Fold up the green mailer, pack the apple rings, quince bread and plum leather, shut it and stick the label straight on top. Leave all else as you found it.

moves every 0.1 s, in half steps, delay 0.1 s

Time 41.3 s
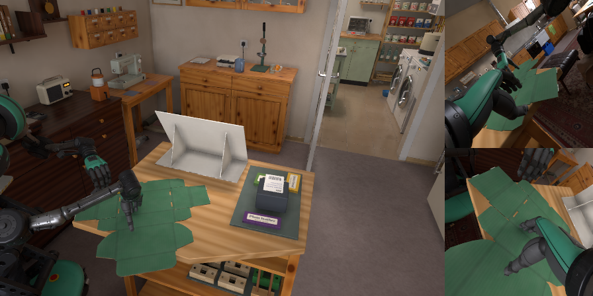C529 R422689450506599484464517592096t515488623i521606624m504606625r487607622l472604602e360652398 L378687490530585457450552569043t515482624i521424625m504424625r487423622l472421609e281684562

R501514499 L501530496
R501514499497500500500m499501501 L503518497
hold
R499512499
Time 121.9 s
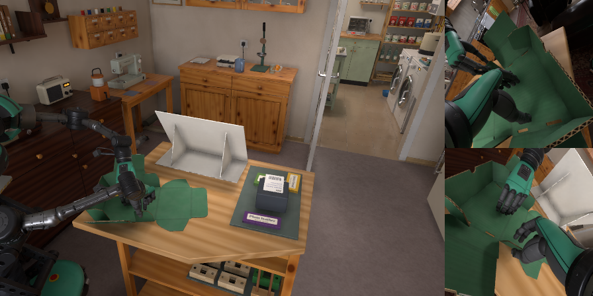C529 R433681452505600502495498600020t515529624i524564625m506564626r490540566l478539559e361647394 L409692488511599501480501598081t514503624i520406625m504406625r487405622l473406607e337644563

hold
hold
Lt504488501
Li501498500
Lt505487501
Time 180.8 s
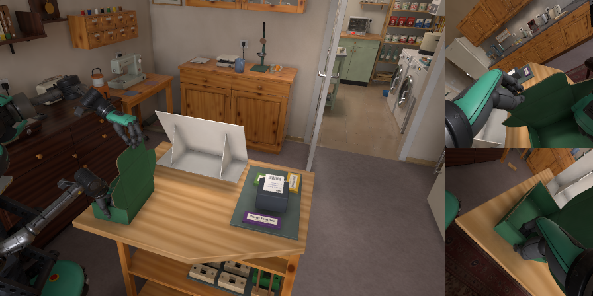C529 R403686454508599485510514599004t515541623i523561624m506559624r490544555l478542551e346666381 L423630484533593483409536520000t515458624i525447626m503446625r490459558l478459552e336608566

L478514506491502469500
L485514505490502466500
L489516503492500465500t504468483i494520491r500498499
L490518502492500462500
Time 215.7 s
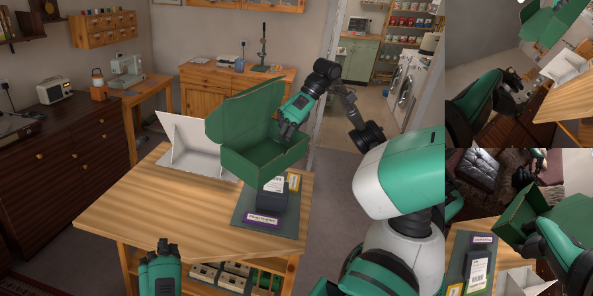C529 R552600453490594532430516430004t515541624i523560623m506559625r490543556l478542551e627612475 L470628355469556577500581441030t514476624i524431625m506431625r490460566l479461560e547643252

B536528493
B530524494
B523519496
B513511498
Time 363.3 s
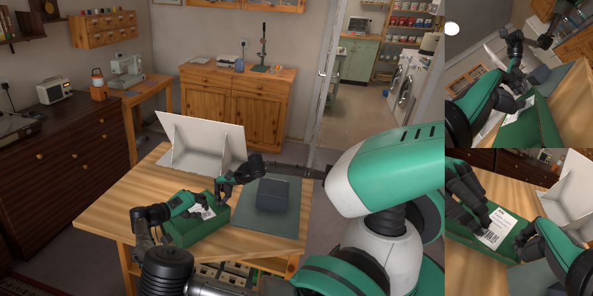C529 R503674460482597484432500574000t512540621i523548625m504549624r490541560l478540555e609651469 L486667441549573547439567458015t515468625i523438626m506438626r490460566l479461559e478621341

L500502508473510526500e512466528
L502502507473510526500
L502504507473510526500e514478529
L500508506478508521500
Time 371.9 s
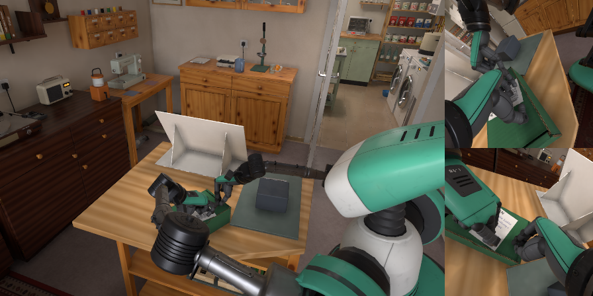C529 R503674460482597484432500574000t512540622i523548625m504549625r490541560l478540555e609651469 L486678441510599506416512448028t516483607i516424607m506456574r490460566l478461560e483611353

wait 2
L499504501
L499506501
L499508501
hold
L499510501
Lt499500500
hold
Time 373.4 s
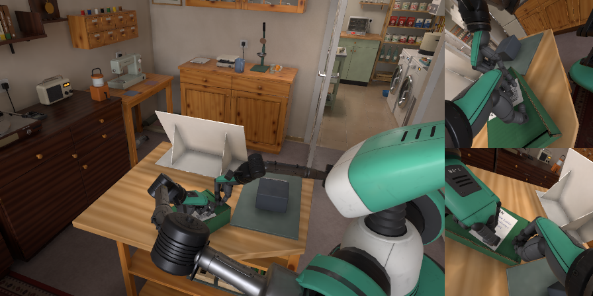C529 R503674460482597484432500574000t512540622i523548625m504549625r490541560l478540555e609651469 L486678441510599507416512447028t516483606i516424607m506456574r490460566l478461560e483611353

L499504501
L500504503
R500506500 L503502503
L506504503
L507504504
R500508500 L507504504
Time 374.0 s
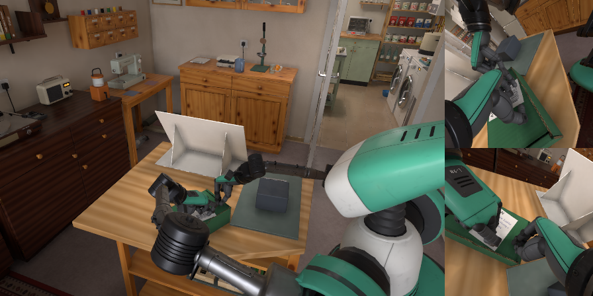C529 R503674460482597484432500574000t512540622i523548625m504549625r490541560l478540555e609651469 L487678441510599507416512447028t515483607i516424607m506456574r490460566l478461560e483611353

L506504505
L504504504t501500500
L503504503
L503504503
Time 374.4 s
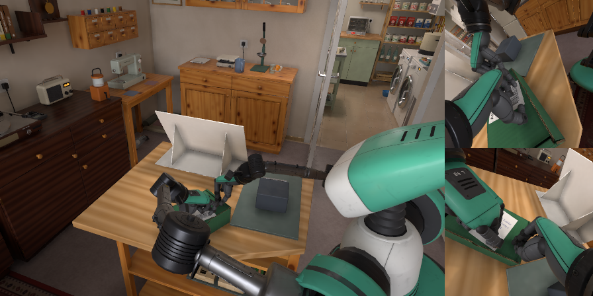C529 R503674460482597484432499574000t512540622i523548625m504549625r490541560l478540555e609651469 L488678442510599507416512447028t515483607i516424607m506456574r490460566l478461560e484611353

R500508500
Lt501499500
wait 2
Lt501499499
L504504501
L506502503
L506500503
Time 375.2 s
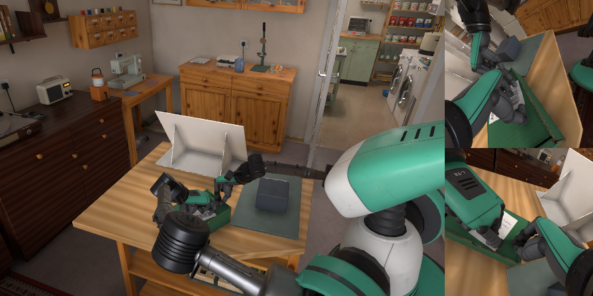C529 R503674460482597485433499574000t512540622i523548625m504548624r490541560l478540555e609651469 L488678442510599507416512447028t516483607i516424607m506456574r490460566l478461560e484611354

L504496504
L504494504t500499499
Rt500501499 L504492504
hold
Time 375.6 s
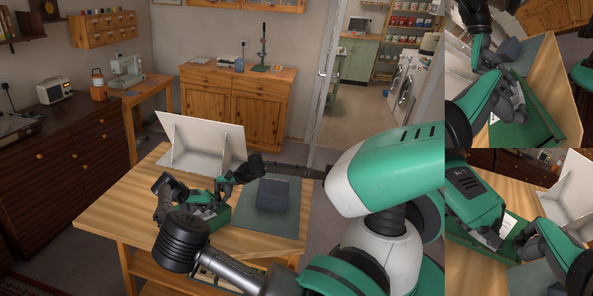C529 R503674460482597485433499574000t512540622i523548625m504548624r490541560l478540555e609651469 L489677442511599507416513447028t517483607i516424607m506456574r490460566l478461560e484611354

Rm500502501 Lt499498499
hold
hold
L503498503501500499500
L503496503504500496500t498498499
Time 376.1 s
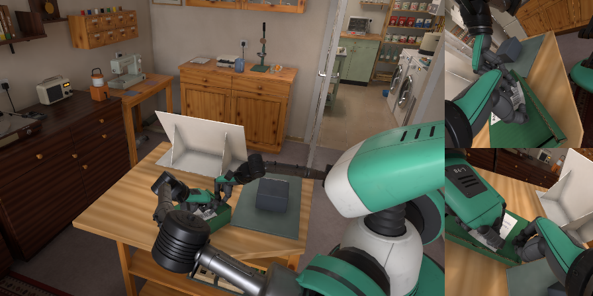C529 R503674460482597485433499574000t513540621i523548625m504549624r490541560l478540555e609651469 L489677442511599507416513447028t517483607i516424607m506456574r490460566l478461560e484610353

L503494503507500490500
L503492503509500484500
L502492504512500481500t498498499
L502492504513500480500
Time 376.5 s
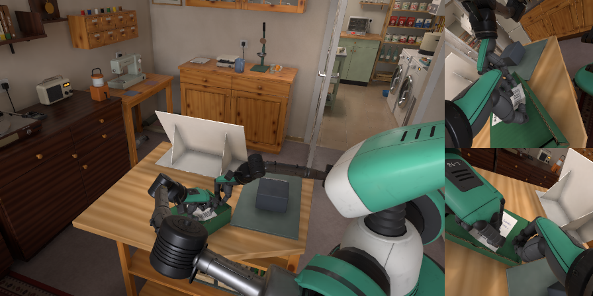C529 R503674460482597485433499574000t513540621i523548625m504549624r490541560l478540555e609651469 L489675443519598512417522448027t517482606i516424607m506456574r490460566l478461560e483612352

Rm500501501 L500494503512500478500
Rt499502500 L502494504512502478500
L500494503513500480500t498500500
L500496503513500480500
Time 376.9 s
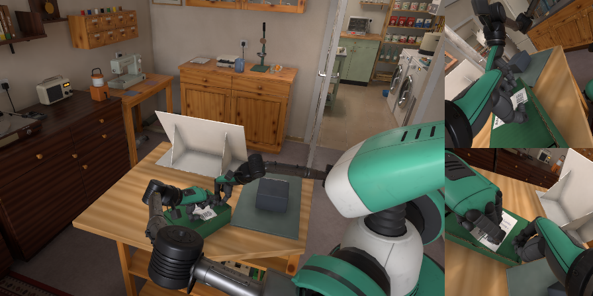C529 R503674460482597485433499574000t512540622i523548625m504549624r490541560l478540555e609651469 L490673443532593520421538451026t516481606i516424607m506456574r490460566l478461560e481618350

L500494503512500481500t500501500
L501496501511500483500
L500496500508500486500
L500500500507500490500t501501500
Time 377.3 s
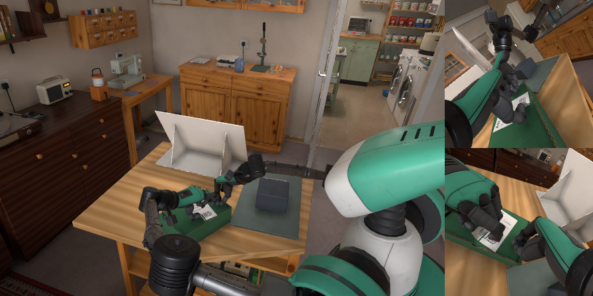C529 R503674460482597484433499574000t512540622i523548625m504549624r490541560l478540555e609651469 L491671444544585528428552455027t515482606i516424607m506456574r490460566l478461560e480624349

hold
hold
hold
hold
L499504501499500501500
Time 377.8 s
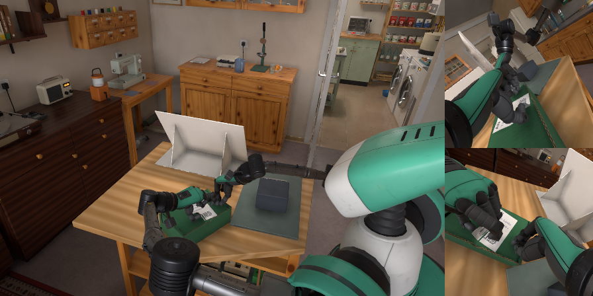C529 R503674460482597484433499574000t512540622i523548625m504549624r490541560l478540555e609651469 L491671444546584529429555456027t516482606i516424607m506456574r490460566l478461560e480624349

L501506501497500503500
L501508501495500506500
L503508500495500509500
Rt500501499 L503510500495500509500
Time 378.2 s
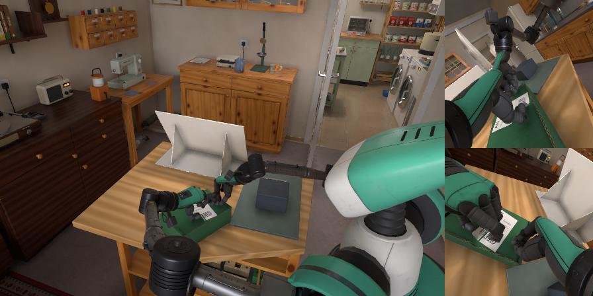C529 R503674460482597484433499574000t512540622i523548625m504549624r490541560l478540555e609651469 L491672444544586527427551454027t516482606i516424607m506456574r490460566l478461560e480624349

L504510501495500509500
L503510503493500510500
L504510504493500513500
L504510504492500514500
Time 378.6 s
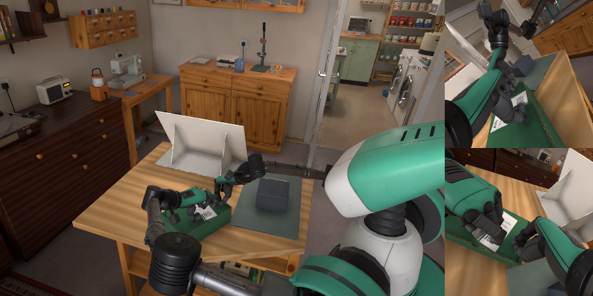C529 R503674461482597484433499574000t513540621i523548625m504548624r490541560l478540555e609651469 L492673444538590523424544452027t516482606i516424607m506456574r490460566l478461560e481622349

L507510504492500514500
L506508503492500514500
L506510503492500512500
Rt499502500 L504508504492500512500
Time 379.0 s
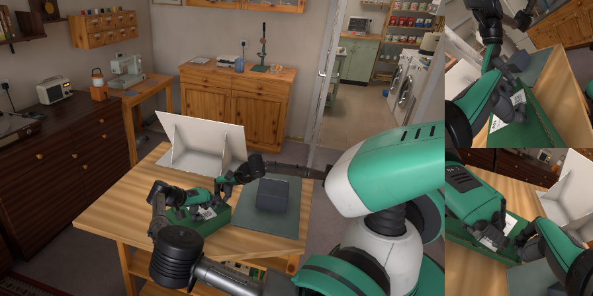C529 R503674461482597484433499574000t513540621i523548625m504549624r490541560l478540555e609651469 L493675445527595518420533450027t516482606i516424607m506456574r490460566l478461560e482617351

L504508504493500510500
L503506503496500507500
L501504501499500504500
hold
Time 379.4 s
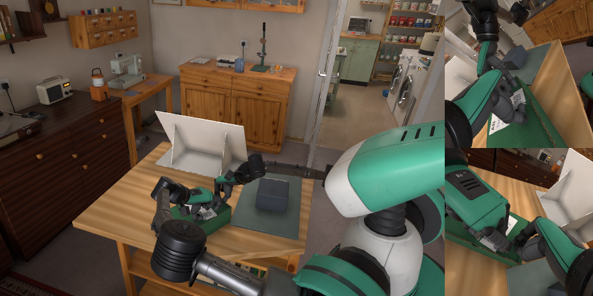C529 R503674460482597484433499574000t512540622i523548625m504549624r490541560l478540555e609651469 L493676445523596514418527449027t516482606i516424607m506456574r490460566l478461560e482616352

hold
L499504499499500501500t500498500i500503500
L496504499497500503500t501496500i501505500
L494504497t501496500
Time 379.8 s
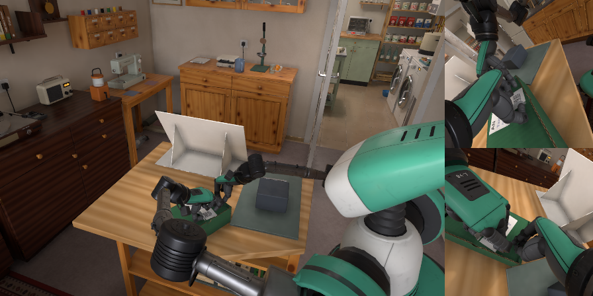C529 R503674460482597484433499574000t512540622i523548625m504549624r490541560l478540555e609651469 L493676445521597514418525449025t516481606i516425607m506456574r490460566l478461560e482615352

L494504497t501497500i501505500
L493504496t500498500i500505500
L493504499t500498500i500505500
L493504499t500497500i500505500
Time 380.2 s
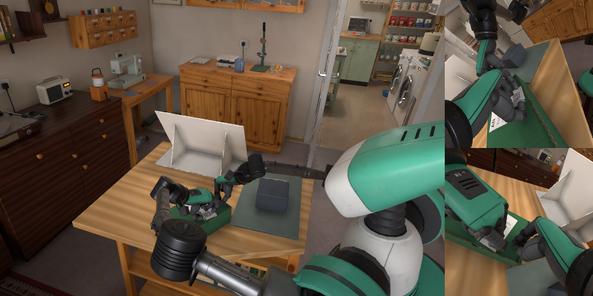C529 R503674460482597484433499574000t512540622i523548625m504549624r490541560l478540555e609651469 L492677444521597513418525449018t517477606i517432607m506456574r490460566l478461560e482615352

L494504497t500497500i500505500
L493504496t500496500i500505500
L493504496t501496500i501505500
L493504499t501496500i501505500
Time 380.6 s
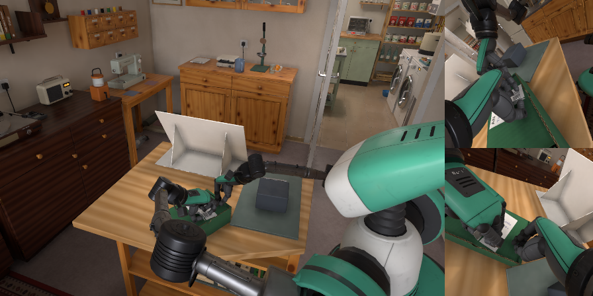C529 R503674460482597484433499574000t512540622i523548625m504549624r490541560l478540555e609651469 L490677444521597513418525449010t517473606i518438608m506456574r490460566l478461560e482616352

L493504499t501496500i501505500
L493504499t500496500i500505500
L494504497t500496500i500505500
L494504497t500496500i501505500
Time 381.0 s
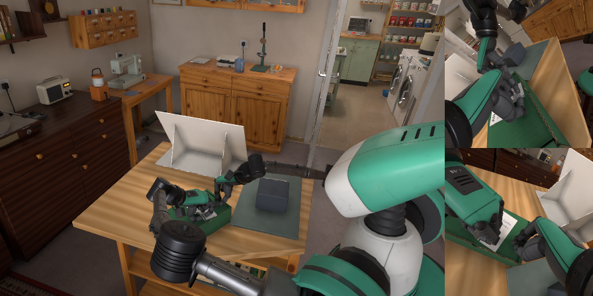C529 R503674460482597484433499574000t512540622i523548625m504549624r490541560l478540555e609651469 L489677443521597513418525449003t518468607i519443608m506456574r490460566l478461560e482616352

L494504497t500496500i501505500
Lt500496500
L497504500t500497500
Rt500501499 Lt500496500
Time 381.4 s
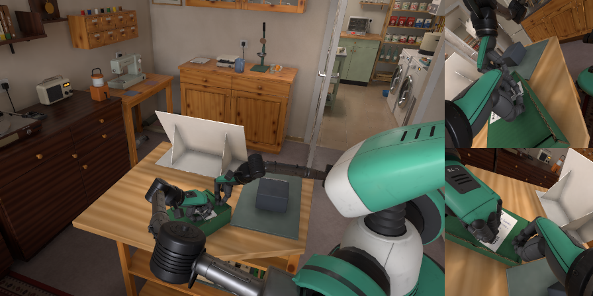C529 R503674460482597484433499574000t512540622i523548625m504549624r490541560l478540555e609651469 L488678443521597513418525449000t518464607i520448608m506456574r490460566l478461560e482616352

Lt500496500
Lt500495500
Lt500494496i501507496m500500499r500500499l501500499
Lt501488491i502513491m500500497r500500497l501500497
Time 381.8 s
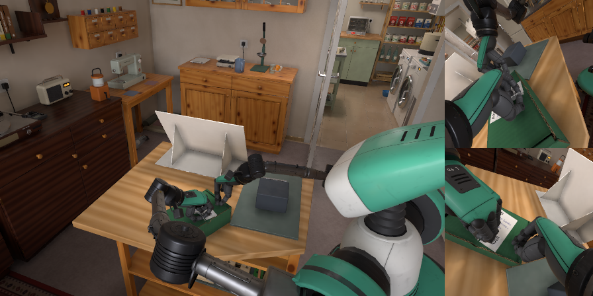C529 R503674460482597485433499574000t513540622i523548625m504549624r490541560l478540555e609651469 L488678443521597513418525449000t518461607i519448608m506456574r490460566l478461560e482616352

Lt503483487i504517486
Li504516487m500500497r500500497l501500497
Rt499502500 Lt503482488i504517487m500500497r500500497l501500497
L497500500m500500497r500500497
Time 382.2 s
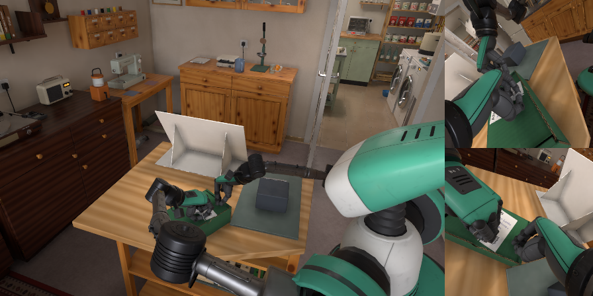C529 R503674460482597484433499574000t513540622i523548625m504549624r490541560l478540555e609651469 L488678443521597513418525449000t518461606i519450608m506455571r490460562l479461556e482616352

R500510500 Lm500500497r500500497l500500498
L497498500m500500497r500500497l500500498
R500512500 L497496500
L497494500m500500497r500499498l500499498
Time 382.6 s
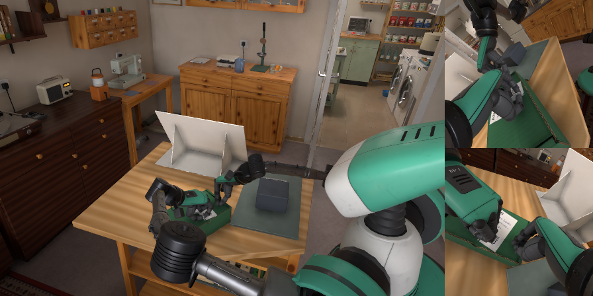C529 R503674461482597484432499574000t512540622i523548625m505548624r490541560l478540555e609651469 L488677443521597513418525449000t518461607i519450608m506455567r491460558l479461553e482616352

R501514499 L497494500
R501514499 L499492501m500500497r499499499
hold
Rt500501499 Lr499499499l500499499
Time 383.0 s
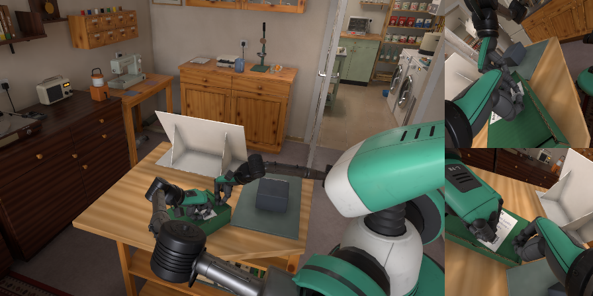C529 R503674461482597485433499574000t512539622i523548625m505548623r490541560l478540555e609651469 L488677443521597513418524449000t518461607i519450608m506455564r490459557l479460552e482616352

L497494500
hold
Rm499503503 Lr500498499l500499500
hold
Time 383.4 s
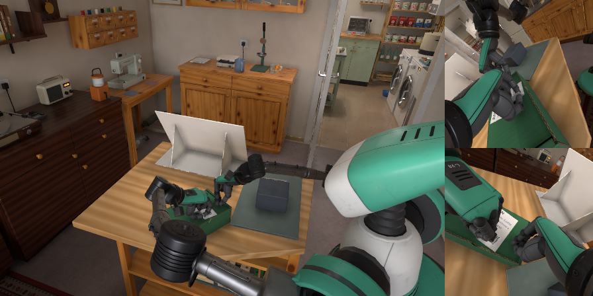C529 R503674461482597485432499574000t513539622i523548625m504547623r490541560l478540555e609651469 L488676443521597513418525449000t518461607i519450608m506455563r490457556l478459551e482616352

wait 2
R501516499
Rm500503502
L497496500
R503516497 L497494500
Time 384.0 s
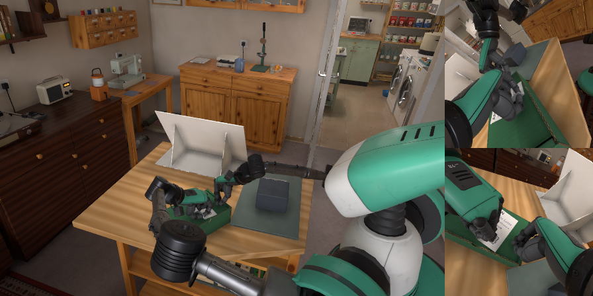C529 R502674461482597485432499574000t513539622i523548625m504547623r490541560l478540555e609651469 L488676443521597513418525449000t518461607i519450608m506455563r490457556l478458551e482616352

R503516497 L497494500
R503518497 L497494500
L497494500
hold
